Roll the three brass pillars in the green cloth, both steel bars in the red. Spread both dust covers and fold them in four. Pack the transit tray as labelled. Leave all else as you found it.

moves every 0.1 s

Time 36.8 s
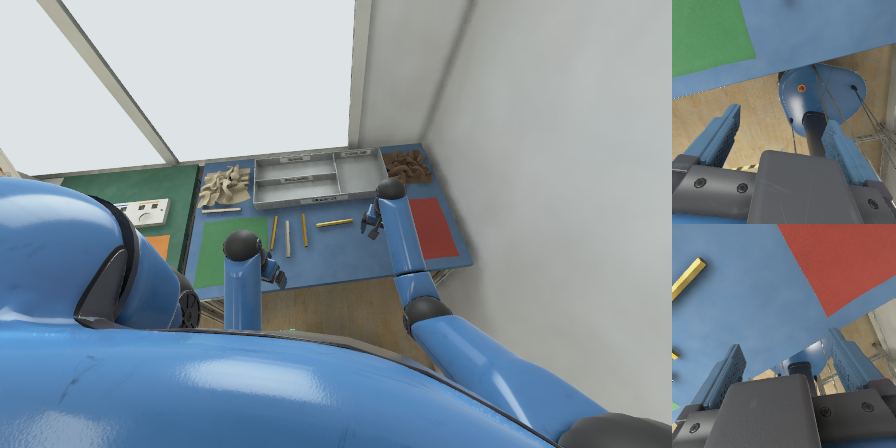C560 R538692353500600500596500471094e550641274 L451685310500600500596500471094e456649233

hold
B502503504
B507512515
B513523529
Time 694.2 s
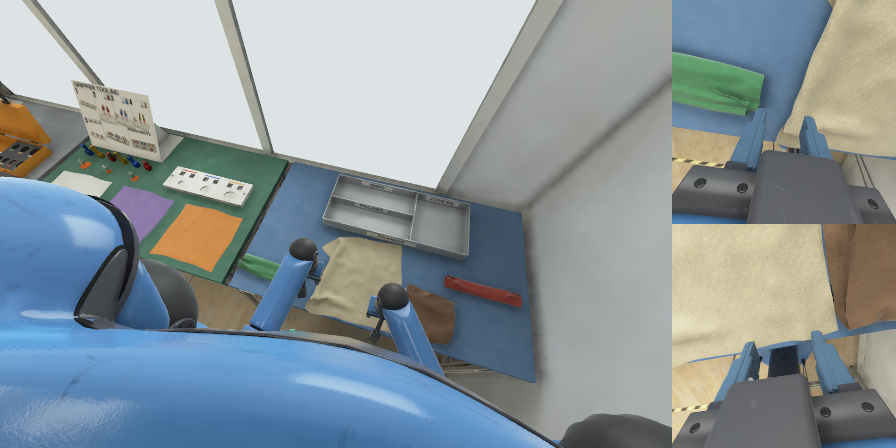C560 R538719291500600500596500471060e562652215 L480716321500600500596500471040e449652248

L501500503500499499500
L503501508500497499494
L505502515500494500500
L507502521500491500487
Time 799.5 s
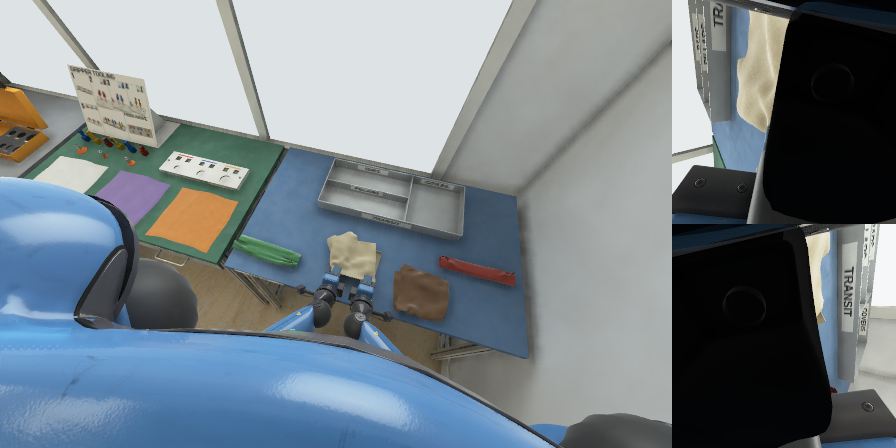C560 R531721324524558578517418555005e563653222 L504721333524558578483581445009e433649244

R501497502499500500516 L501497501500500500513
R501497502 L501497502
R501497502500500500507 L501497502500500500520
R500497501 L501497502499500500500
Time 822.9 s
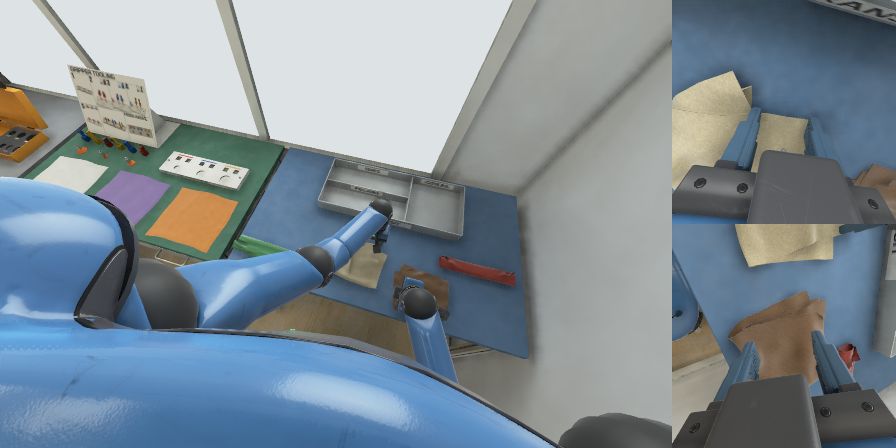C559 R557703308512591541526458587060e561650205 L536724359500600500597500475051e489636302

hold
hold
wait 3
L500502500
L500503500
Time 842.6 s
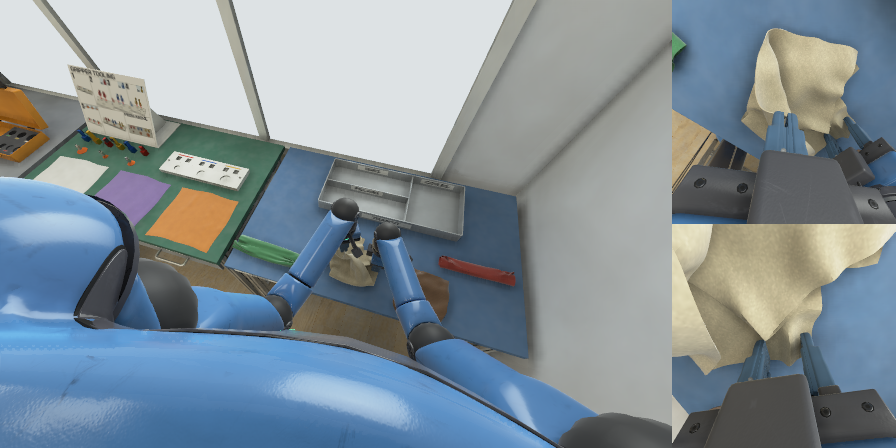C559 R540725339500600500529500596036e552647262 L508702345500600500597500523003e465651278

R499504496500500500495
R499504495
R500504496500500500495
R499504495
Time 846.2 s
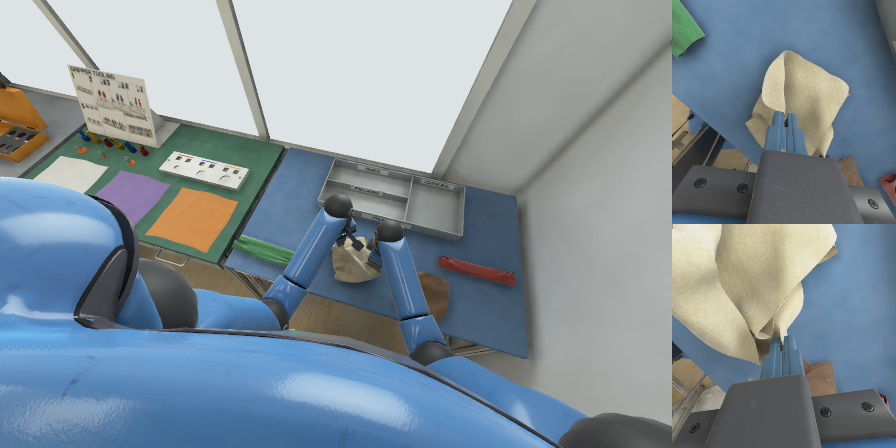C560 R538708336501600508557493582002e553650253 L505695347503600508588494547003e463652275

R500476505504514500500 L495488505504488498500
R500477505505514500500 L494487506504488497500
R502478506506515501500 L494487506505489497500
R502478506507514502500 L494486507506490496500
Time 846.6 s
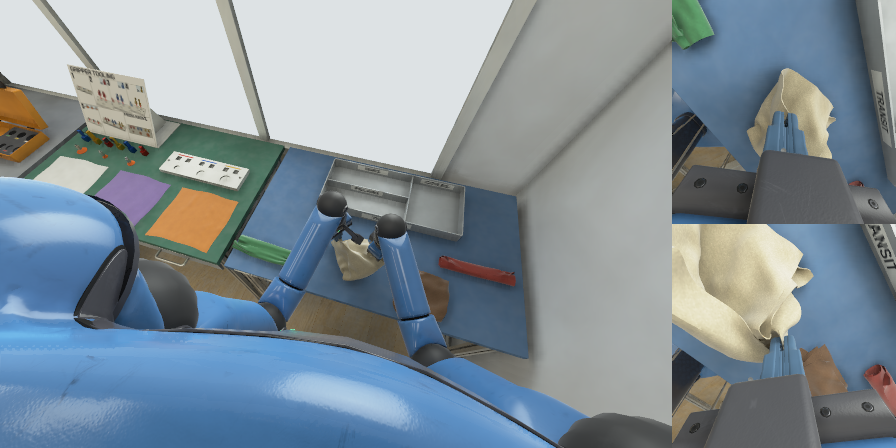C560 R539698338503599515574487566002e553650252 L502690349505599515578487561003e462652273

R502478506508514502500 L494485509506491495500
R502479507509514502500 L493484510507491495500
R503479508509513502500 L493484510507491495500
R503478508510513502500 L493484510507492495500
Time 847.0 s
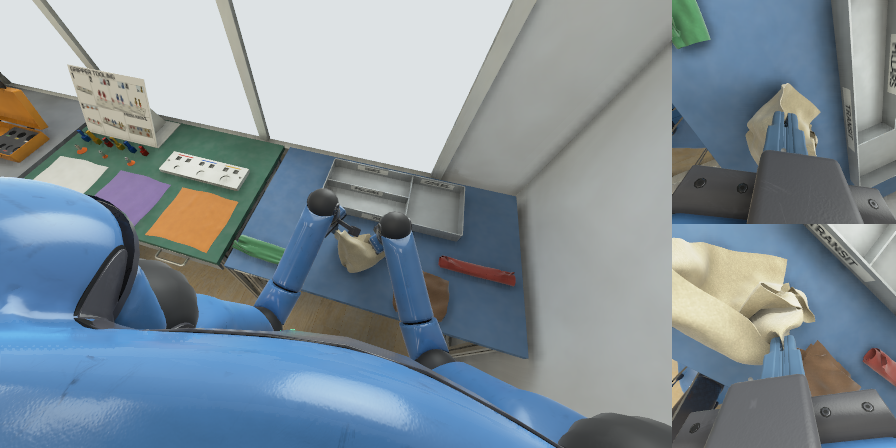C560 R540688342505596527586482548002e553651250 L499683354510596526567475570003e460653271

R503478508510514502500 L493484511508492494500
R503479507509514502500 L493483511508491494500
R503479507509514502500 L493483510507491495500
R504478507510514502500 L492484511507491495500
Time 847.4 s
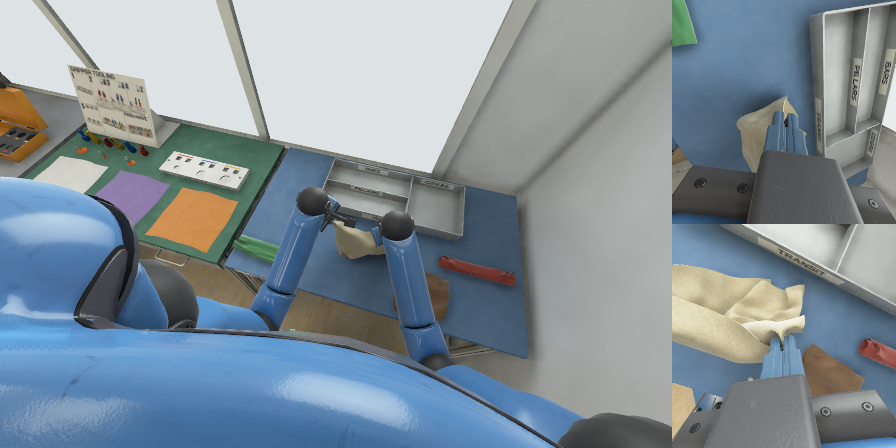C560 R541679345509591540595480525002e553651248 L496676358513592538555461574003e458653269

R504478508510514503500 L492484511508492495500
R504477509509513503500 L493482511508492495500
R504476510509511502500 L494480512507493495500
R504476511508510503500 L495479514506494495500
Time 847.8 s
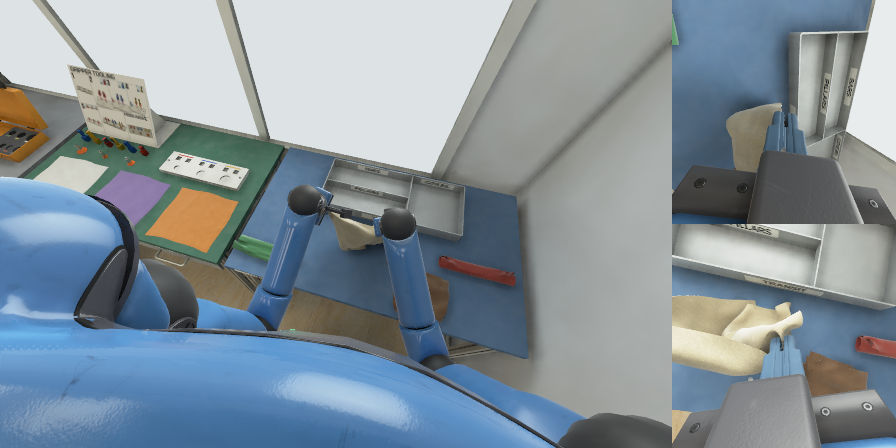C559 R543668349514585550598482504002e553651249 L493668364515586549543449575003e457653268

R504476512508509503500 L495477516506495495500
R505475514508509503500 L496475517505495495500
R505474515508508504500 L496474518505496495500
R506474515507507504500 L497474518505497496500
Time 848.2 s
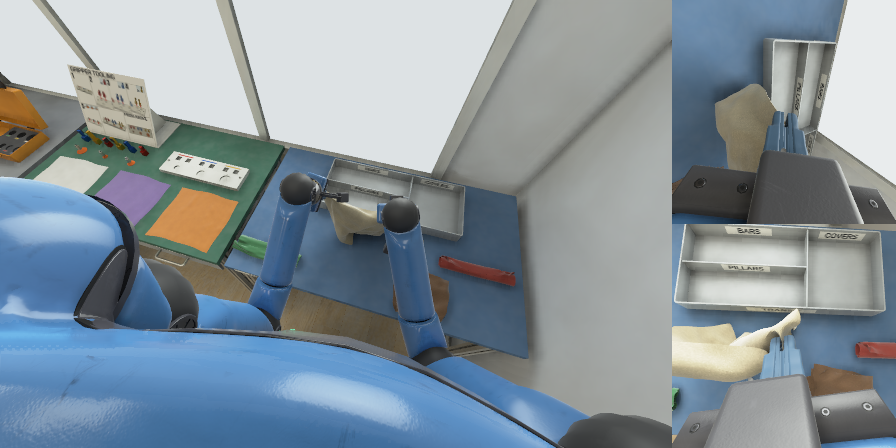C560 R545657355516580558599488489002e552650253 L491657371518580557533440573003e459652273

R505474515507507503500 L497474517505496496500
R505474514507507503500 L496474517505496496500
R505474514507507504500 L496474517505497496500
R505477513507506504500 L497477515505497496500
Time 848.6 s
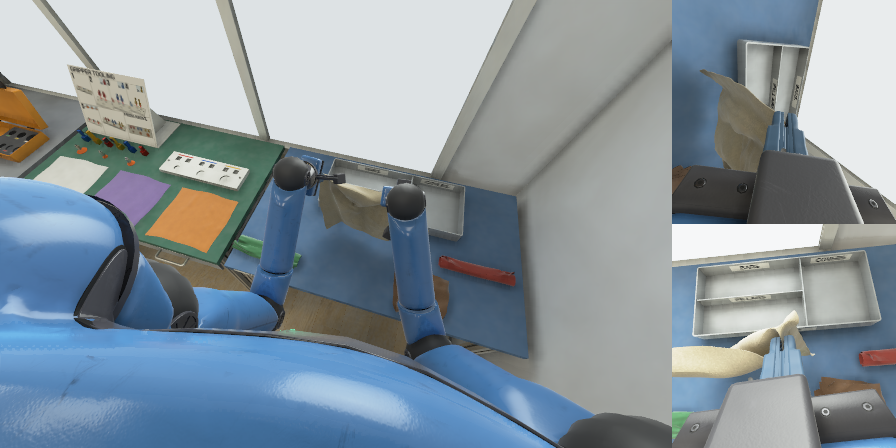C560 R547646361519574564597495477002e551648259 L490646379519574564526433570003e460651281

R504481511506505502500 L498481512504497496500
R503486507504504501500 L498486509503498497500
R501491504503503501500 L498491505
R500496501501501501500 L499496502
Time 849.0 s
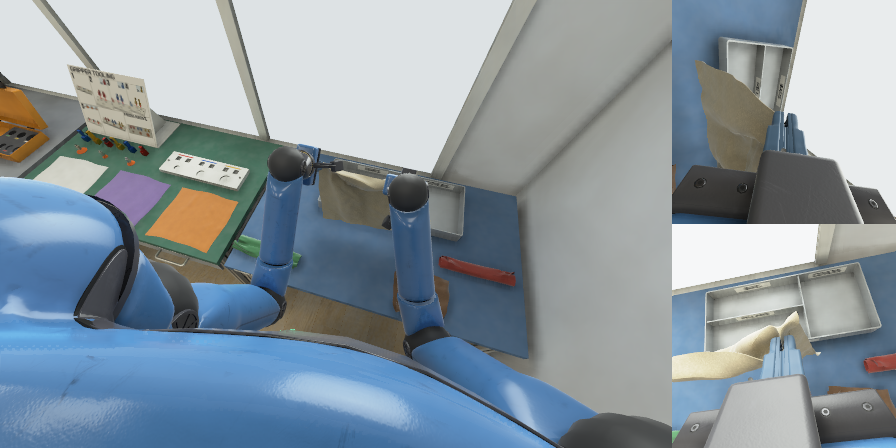C560 R549640365521571568596500471002e550647263 L489640383520571568521429568003e461650284

hold
hold
hold
R500500500
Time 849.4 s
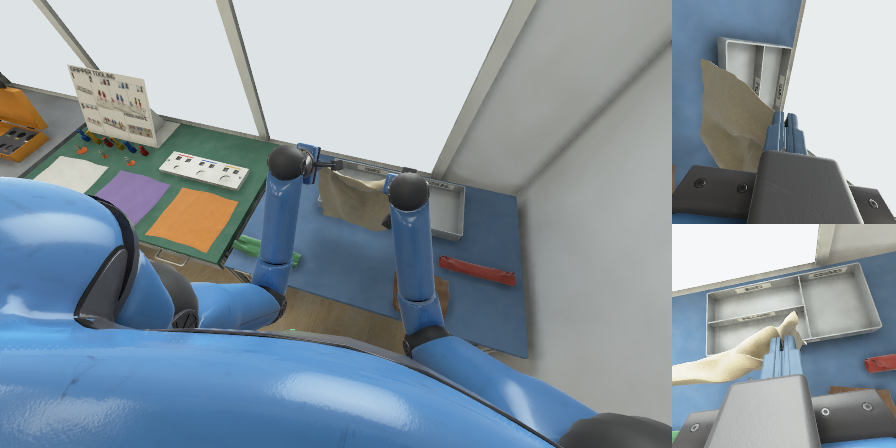C560 R549640365520571568596500471002e550647263 L489639383520571568521429568003e461650285

hold
hold
hold
hold
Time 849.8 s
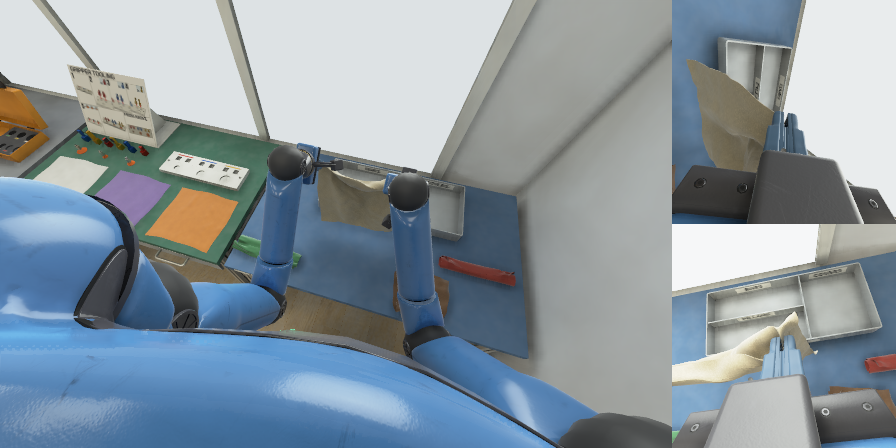C560 R549640365520571568596500471002e550647263 L489639383520571568521429568003e461650285

hold
hold
hold
hold
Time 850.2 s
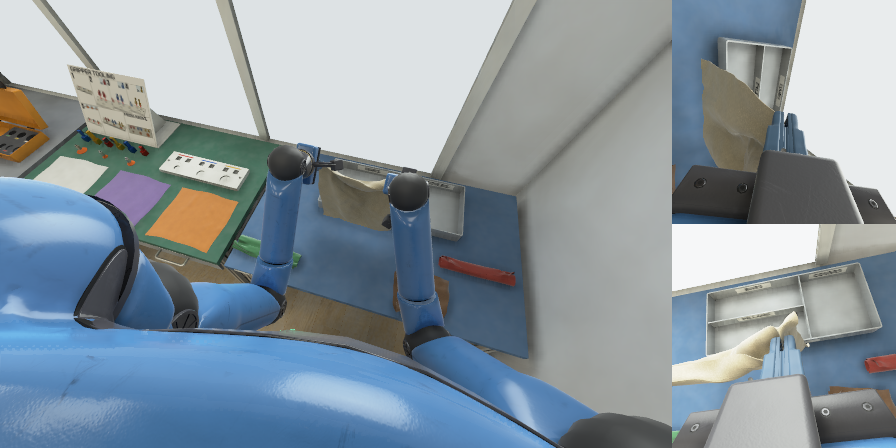C560 R549640365520571568596500471002e550647263 L489639383520571568521429568003e461650285

hold
hold
hold
hold
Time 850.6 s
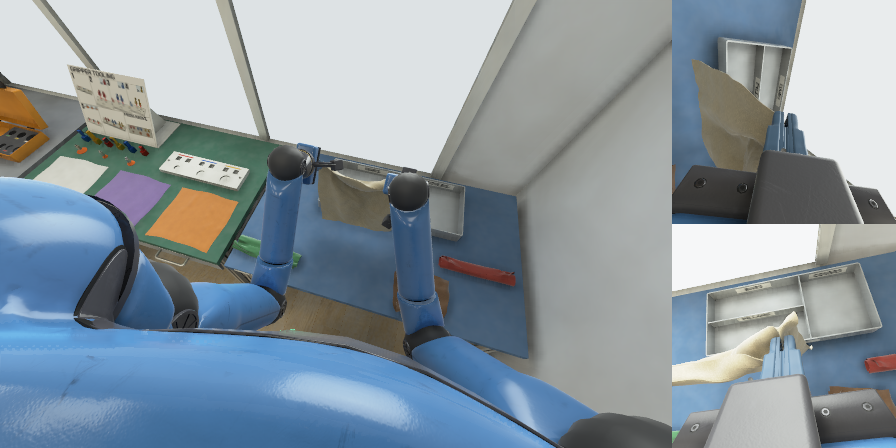C560 R549640365520571568596500471002e550647263 L489639383520571568521429568003e461650285

hold
hold
hold
hold
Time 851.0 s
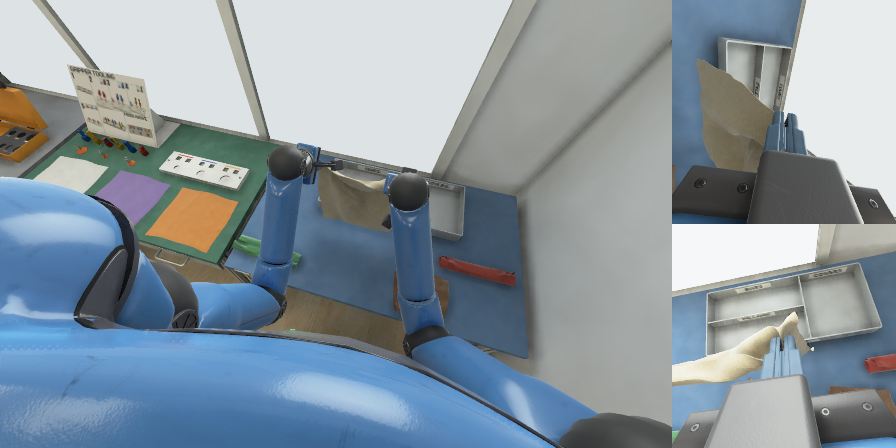C560 R549640365520571568596500471002e550647263 L489639383520571568521429568003e461650285

hold
hold
hold
hold
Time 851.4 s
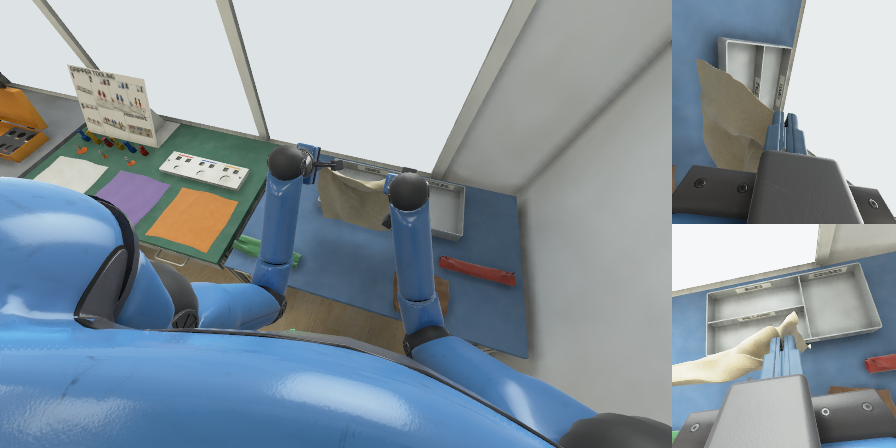C560 R549640365520571568596500471002e550647263 L489639383520571568521429568003e461650285

hold
hold
hold
hold
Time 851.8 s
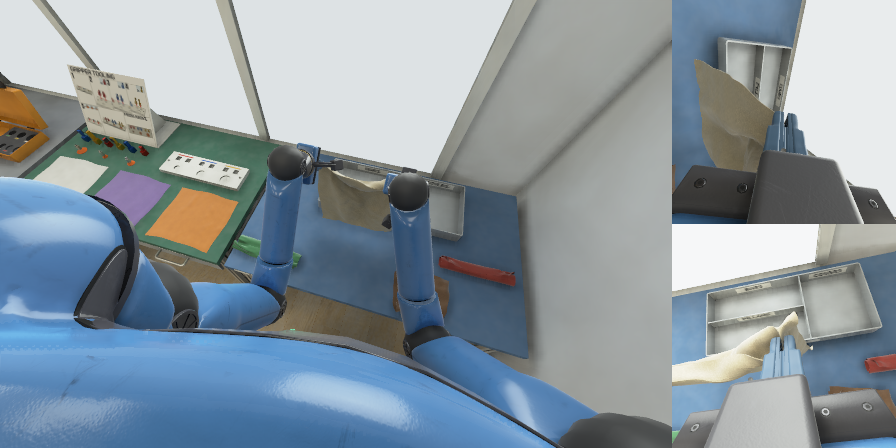C560 R549640365520571568596500471002e550647263 L489639383520571568521429568003e461650285

hold
hold
hold
hold
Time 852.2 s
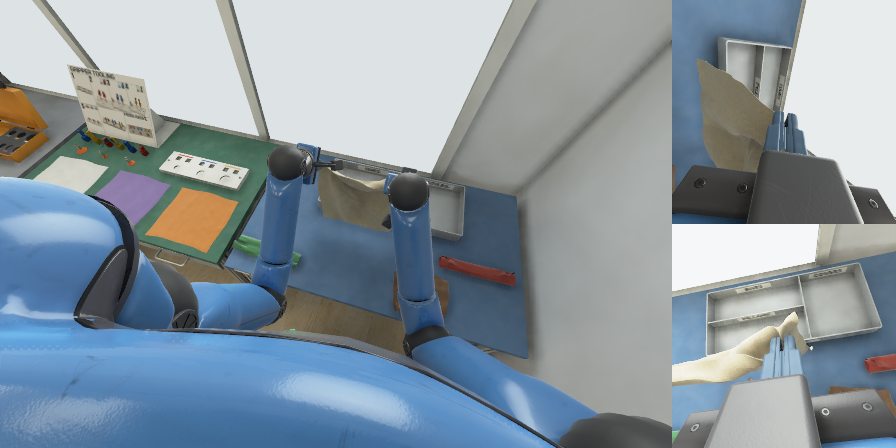C560 R549640365520571568596500471002e550647263 L489639383520571568521429568003e461650285

hold
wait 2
R500499500
R501499502 L501499502
R502499505 L501498506
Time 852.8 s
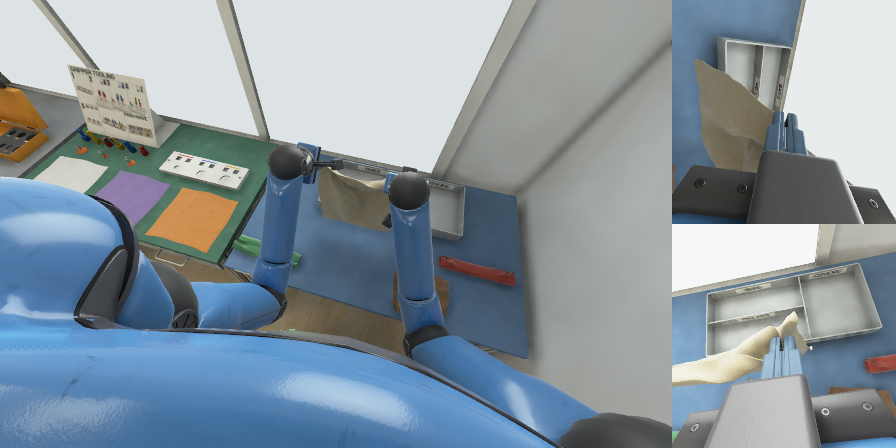C559 R549639366520571568596500471002e550646263 L489639384520571568521429568003e461650285

R503498510501500500500 L502498511
R505497515 L503497515501500499500
R507496520501500500500 L504496521
R508495524 L505495525501500500500
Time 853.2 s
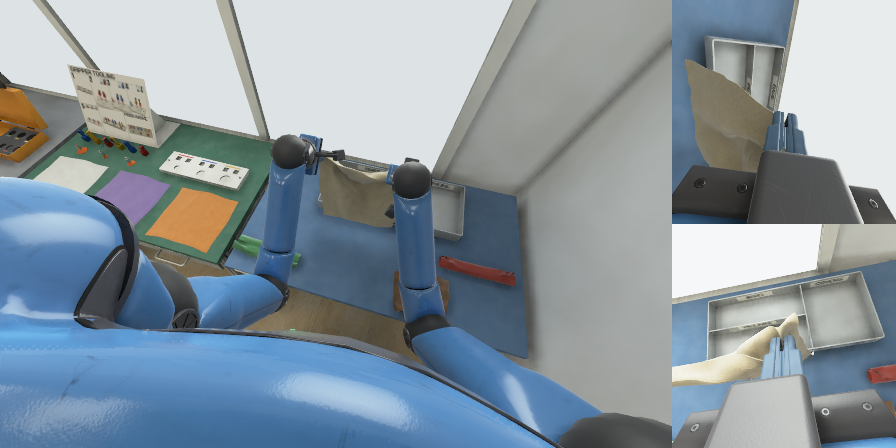C559 R551638373520570568596500471002e550644268 L490638392521570568520429567003e462648291

R509495526501500500500 L506495527502500500500
R508495526 L506496526
R507498523 L505498523
R506501518500500500500 L504502519501500499500
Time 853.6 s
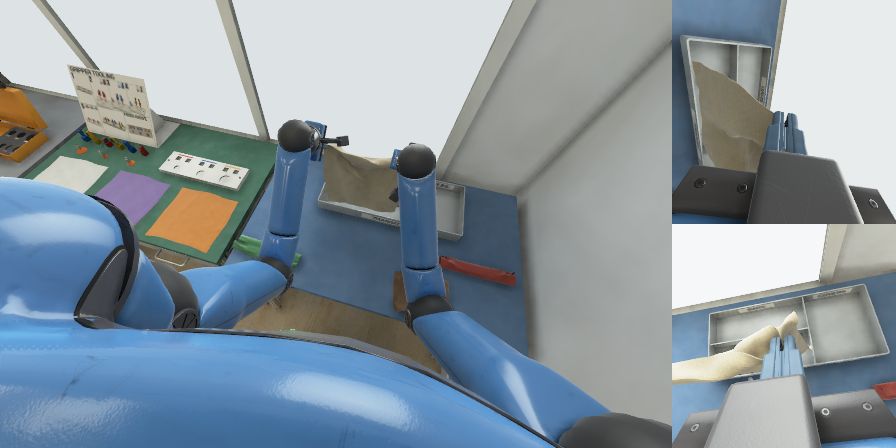C560 R555637384520570569596500471002e551640276 L493637402521569569520428566003e464644299

R505506512498500500500 L503508513
R503511507496500501500 L501512507
R500516501495500502500 L500517500501500500500
R498518496494500502500 L499520496
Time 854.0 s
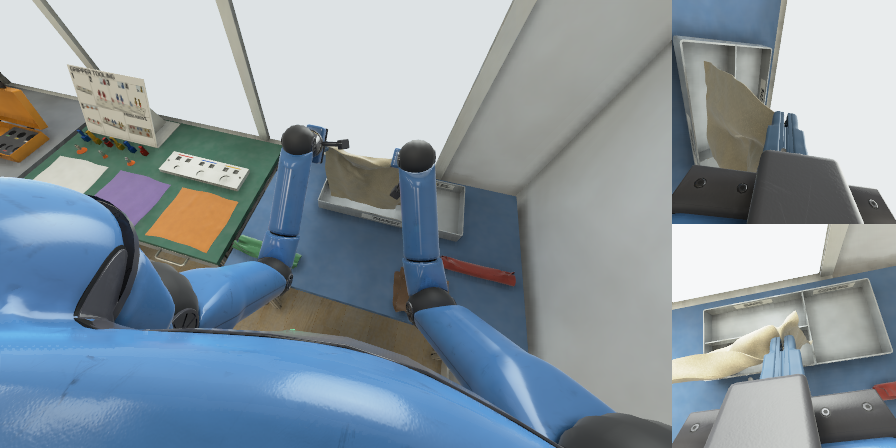C560 R556643386519574564596500471002e552638279 L493644405521569570520427566003e464644298

R498519491493500502500 L498521492
R497519489493500502500 L497520489
R496519487493500502500 L496519487
R495519485493500502500 L495519485
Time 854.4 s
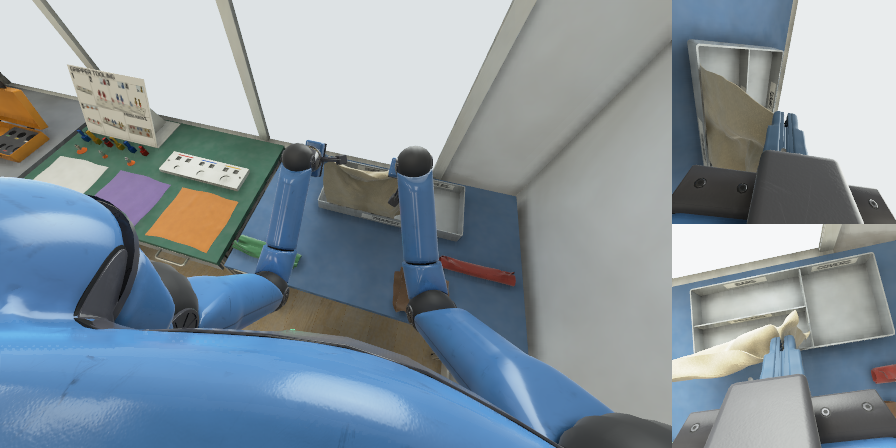C560 R554652381517581556596500471002e552639278 L492652400521568570520427565003e462648291

R495519483493501503500 L495519484
R494519481493501503500 L495518483
R494519480493500502500 L494518482
R494520479493500502500 L494519481
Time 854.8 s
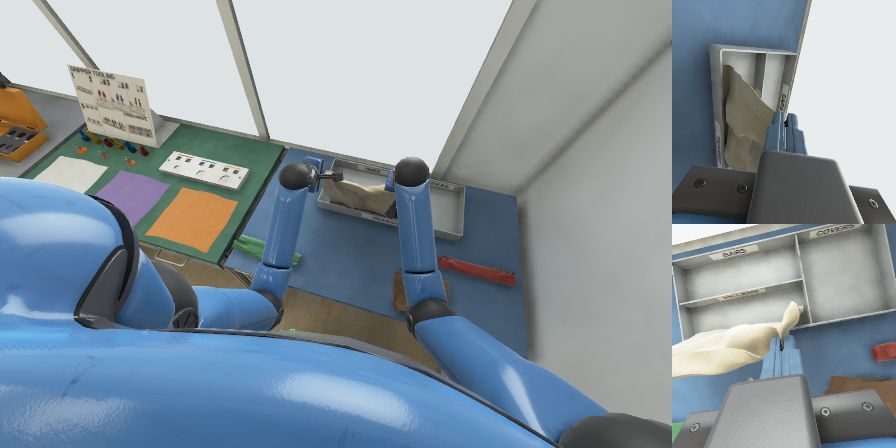C560 R552660373514587547596500471002e552641274 L489661393521568570520427565003e459651281

R494520479493500502500 L494519481501500500500
R493520479493500502500 L494519481
R493520478493500502500 L494519481
R494521478493500502500 L495519481
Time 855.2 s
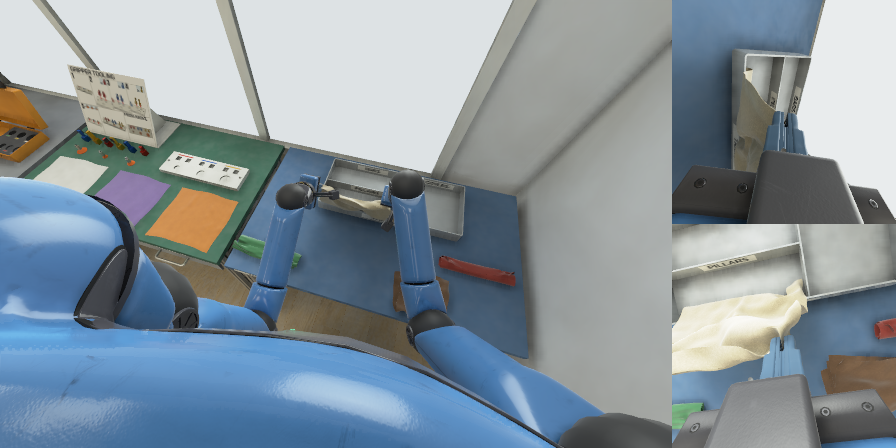C560 R549669364511592537596500471002e552644269 L487670384521568570520426565003e457653270

R494520478493500502500 L495519481
R493520478493500502500 L494520481
R493520479493500502500 L494520482501499499500
R493521478493500502500 L494519482
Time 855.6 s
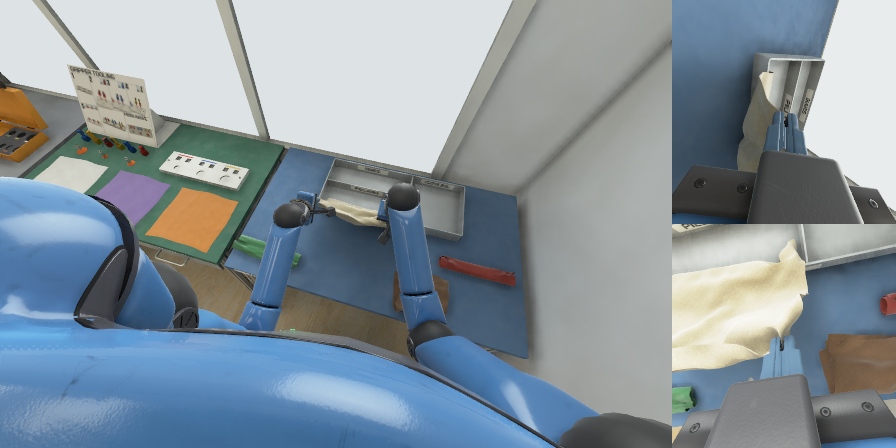C560 R546679354509596527596500471002e552646263 L485678376521567571519426564003e454653259

R493520479493500503500 L494519481
R494519479494500502500 L495519481
R495518480495500502500 L495519482501500500500
R494519480495500502500 L495519483
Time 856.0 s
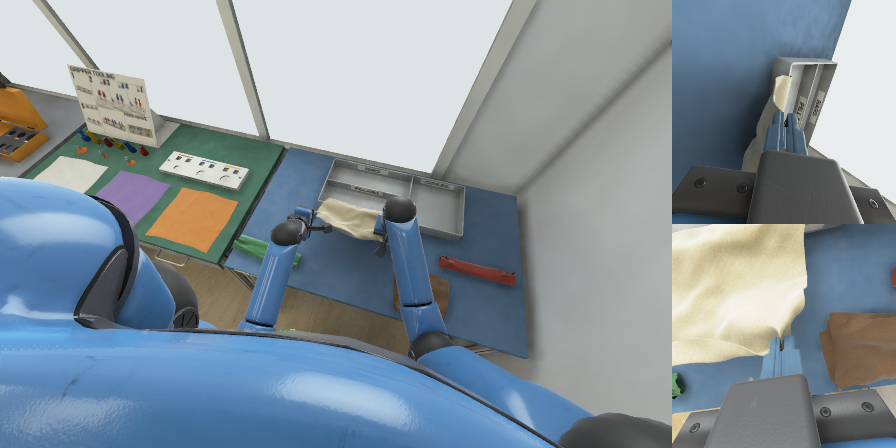C560 R543687345505598519596500471002e553649258 L482687368521567572519425564003e452653249

R494519480495500502500 L495519483
R494519480495500501500 L495518482501500500500
R494518481495500501500 L495518482
R494518481494500502500 L495519483
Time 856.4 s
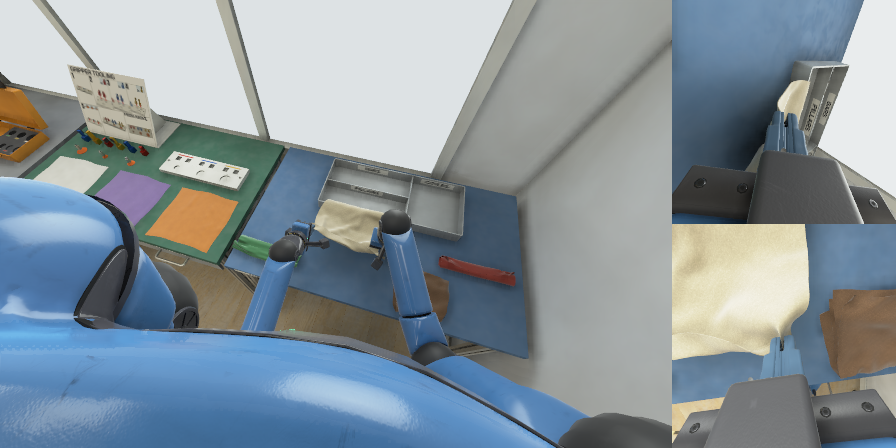C560 R541696337504599511596500471002e553650253 L480695360521566572519425563003e450651241

R494519480495500502500 L494519483501500499500
R494519480495500502500 L494518483
R494518481495500502500 L495518483
R494517481496500501500 L495518483501500500500
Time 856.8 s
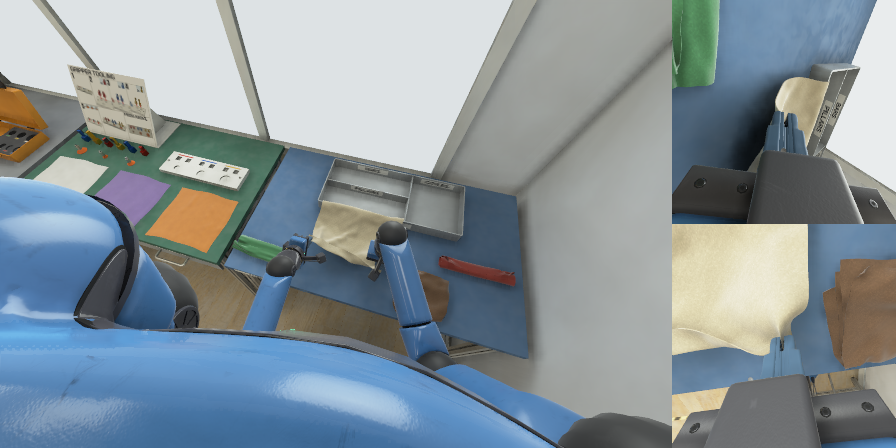C559 R538704328501600504596500471002e553651248 L478704353522565573519424562003e449649234

R495516482497500501500 L495516484
R495515483497500501500 L495515484
R495514483 L496513485
R495513484 L496512486
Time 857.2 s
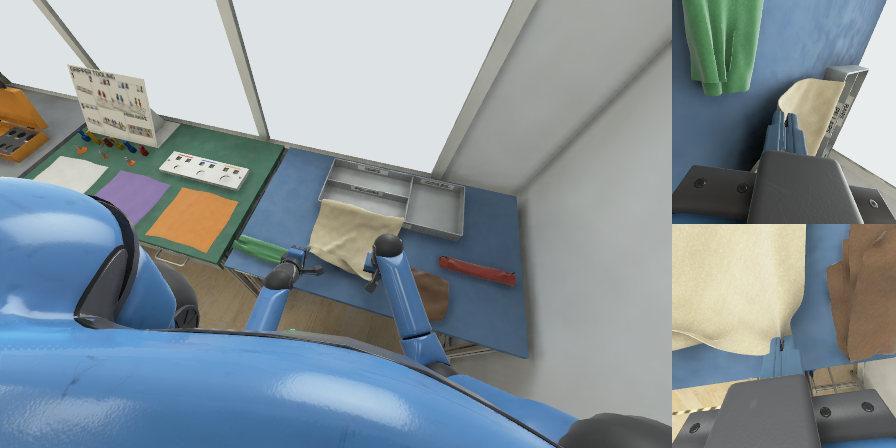C560 R536711320500600500596500471002e554652243 L476710346522564573519423562003e448648229

R495513485 L496512486
R495512485 L496511485
R496512485 L496510486
R496511485 L495511486
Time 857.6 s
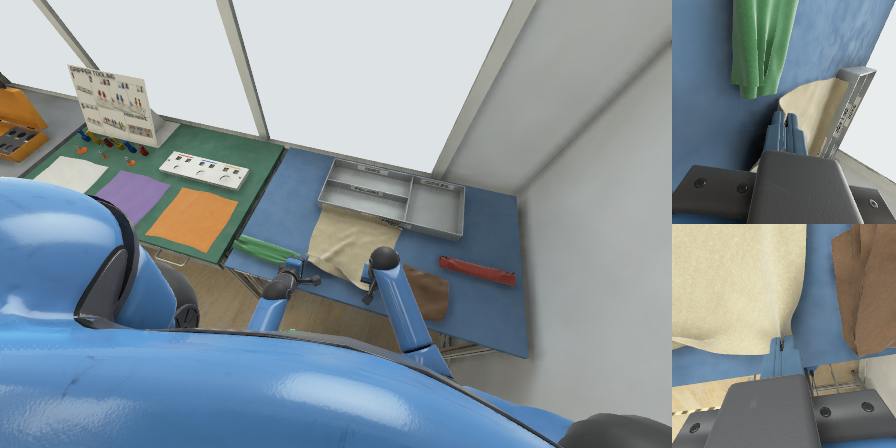C559 R534716314500600500596500471002e555653237 L474715340522564573519423562003e448646225

R495511485 L496510487
R496510486 L496509488
R497510488 L496508489
R496509489 L497507490
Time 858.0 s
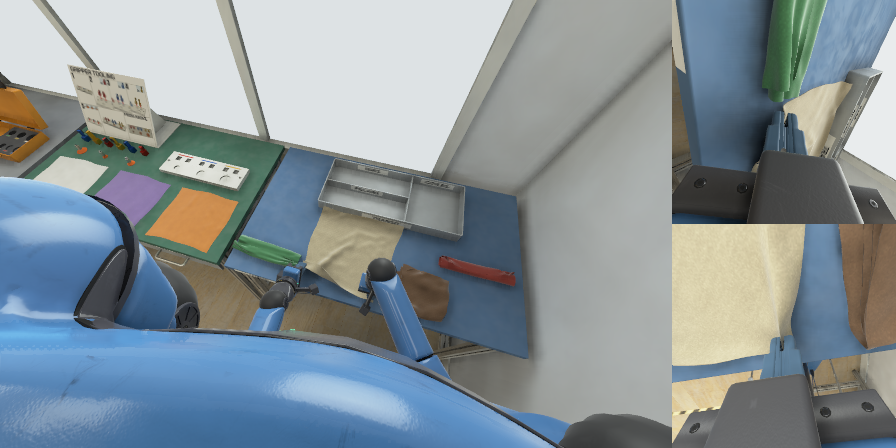C559 R532721308500600500596500471002e556653233 L472719335522564573519423562003e448645222

R497507490 L498506491
R498505491 L498505492
R497504493 L498504493
R498504494 L498503495
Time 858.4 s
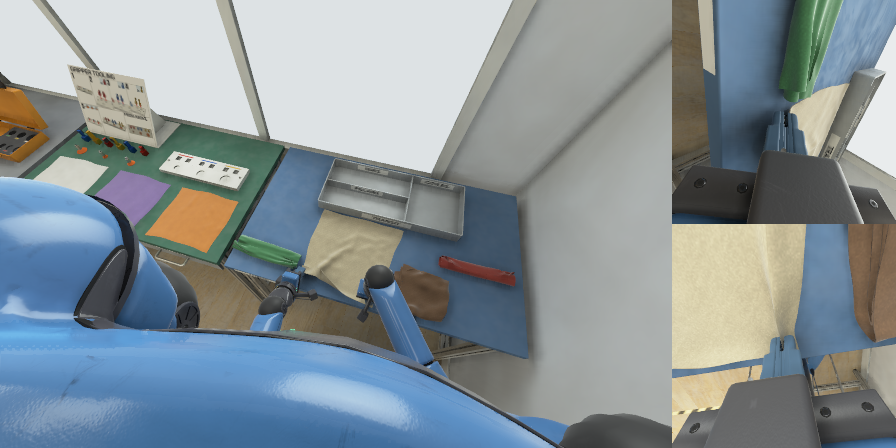C559 R531723304500600500596500471002e557653230 L471721331522564573519424562003e449644220

R499503496 L499501497
R499501498 L499500498
R500500499 L500500499
hold
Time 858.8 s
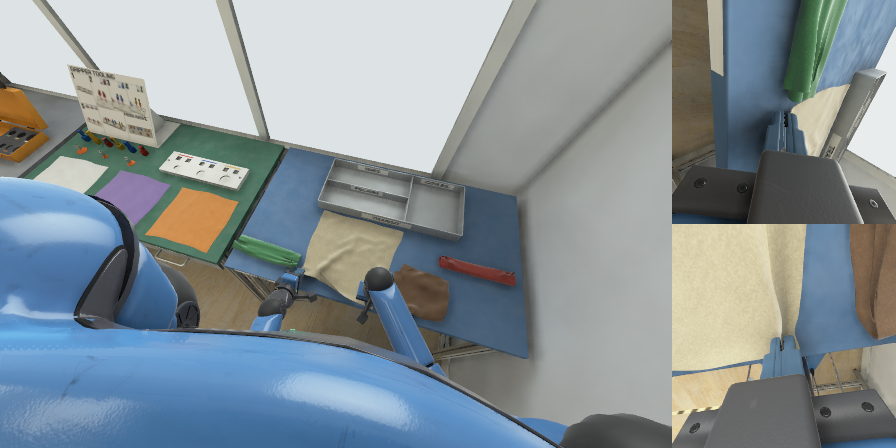C560 R531724303500600500596500471002e557653229 L471722331522564573519424562003e449643219

R500500500
hold
L500500500
R500500500 L500501499
R500501500
R500502500 L499501498
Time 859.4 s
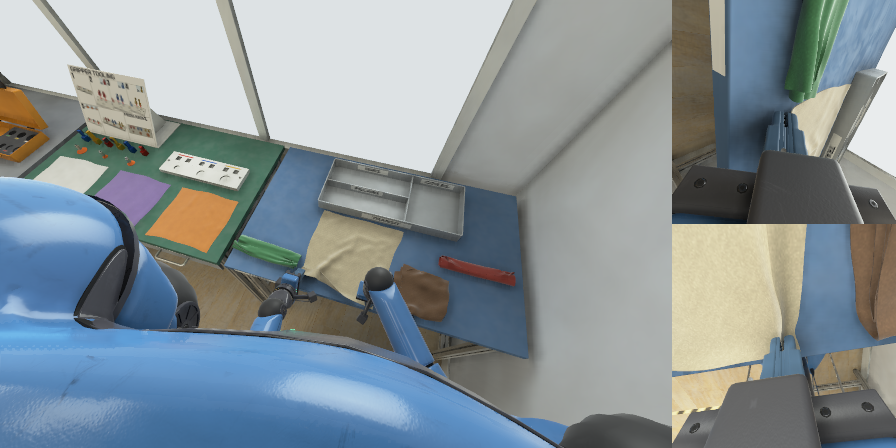C560 R531724303500600500596500471002e557653229 L471722330522564573519423562003e449643219

R500502500 L499502498500500500510
L500500500500500500508
L501498502500500500515
R500501500 L501497502
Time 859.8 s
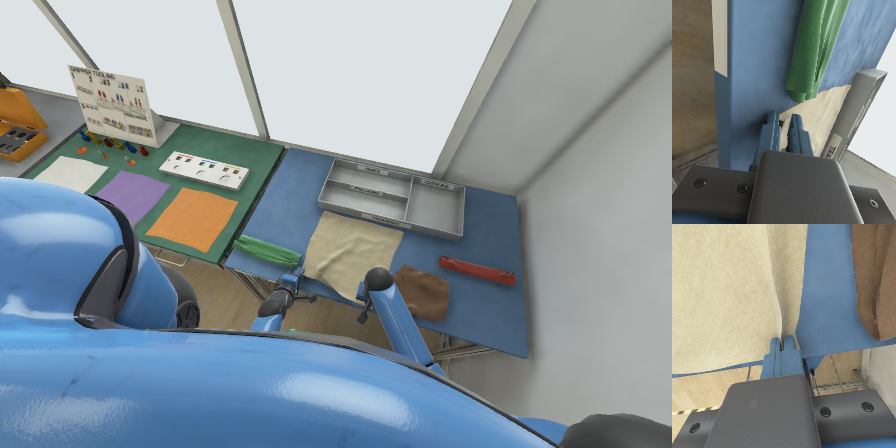C559 R531725304500600500596500471002e557653229 L471722330522564573519424562011e449643219

L501496502500500500514
L501496502
L501497502500500500509
L502498502497500501500
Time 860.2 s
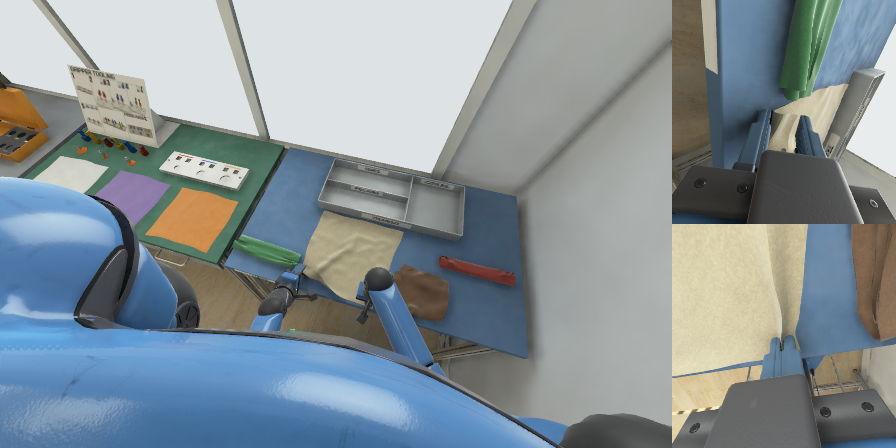C559 R531725304500600500596500471002e557653229 L471720331522564573519423562034e448643219

L502499501494500502510
L501499501490500503500
L501502499485501504511
L501500499484500504500
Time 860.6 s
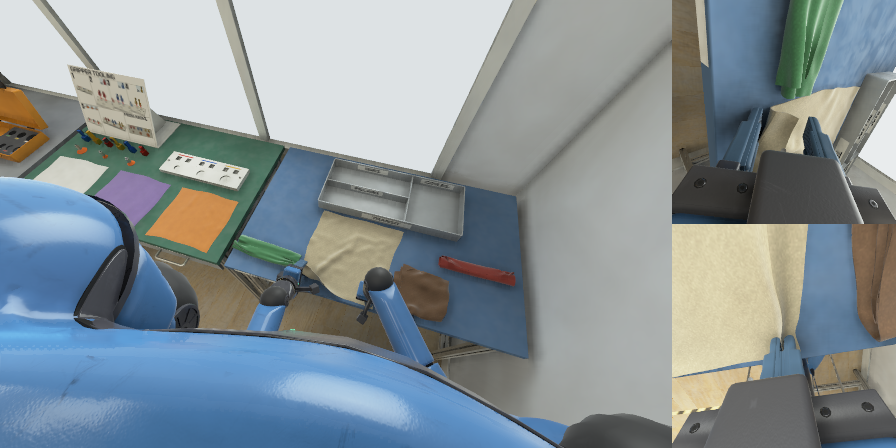C559 R531725304500600500596500471002e557653229 L472719332519575563522434572053e447645222

L500502496483500505511
L500501498483500505500
L500503498483500505505
L501502501484500505500
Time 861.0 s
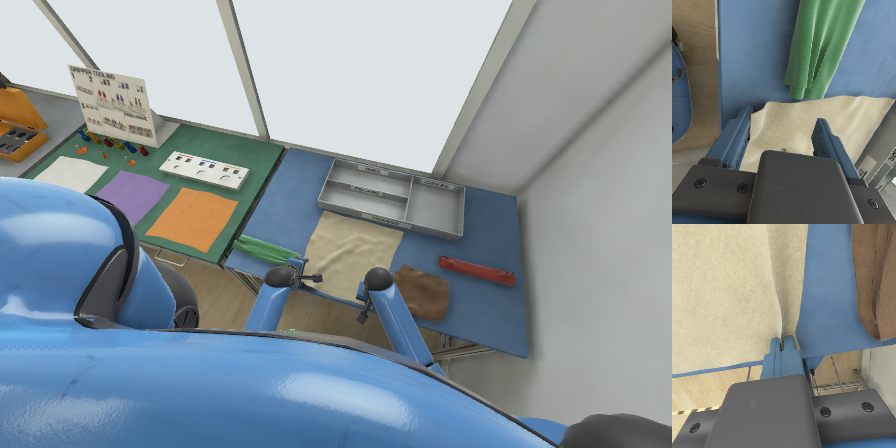C559 R531725304500600500596500471002e557654229 L472720331513590542526456586069e448648231

L502504502483500505505
L502506503483500505500
L502506503483500505506
L501505502484500505500
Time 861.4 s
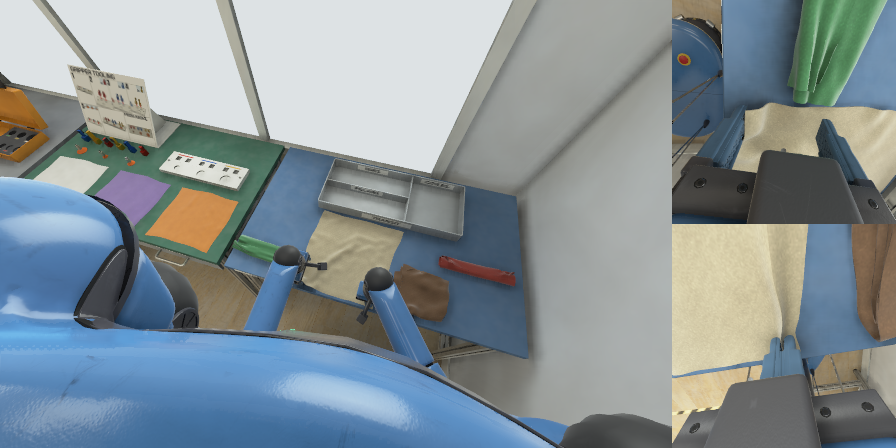C559 R531725304500600500596500471002e557653229 L472723332505598518528481594080e450652245

L501504502485500504500
L501503501489500503500
L501502501493500502500
hold
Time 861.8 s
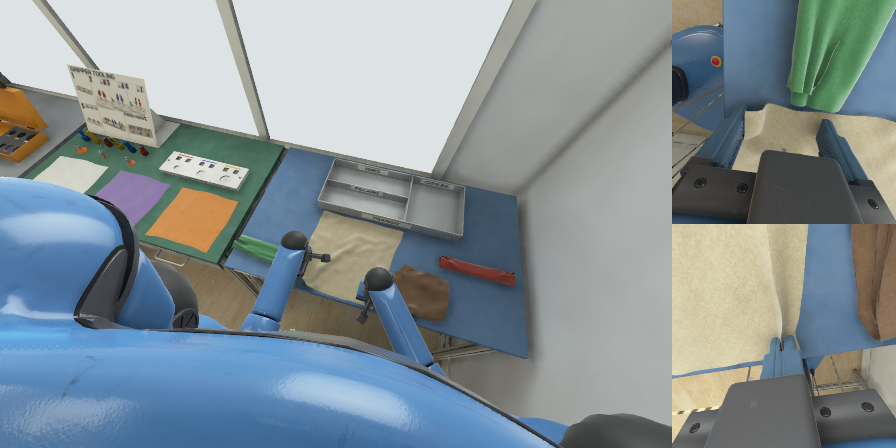C560 R531725303500600500596500471002e557653229 L473724332500600501529499596080e453653255

hold
hold
hold
hold
L500501500
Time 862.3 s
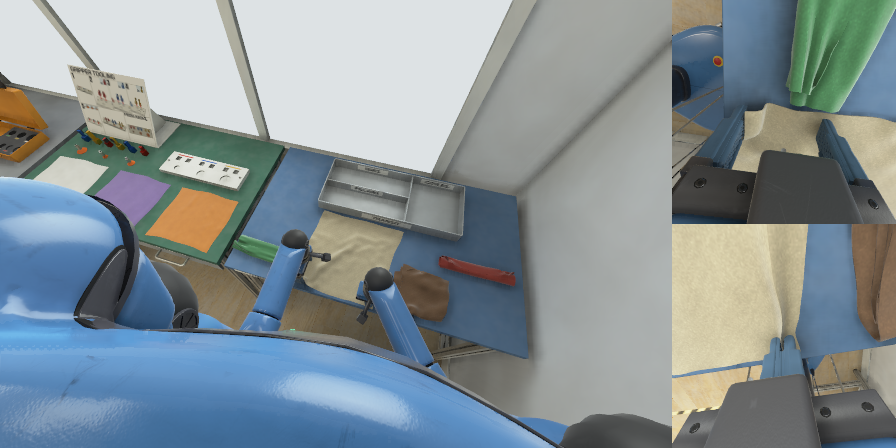C559 R531725304500600500596500471002e557654229 L473724332500600500529500596080e453653256

hold
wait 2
L500499499
L500498498
L499497496499501500500
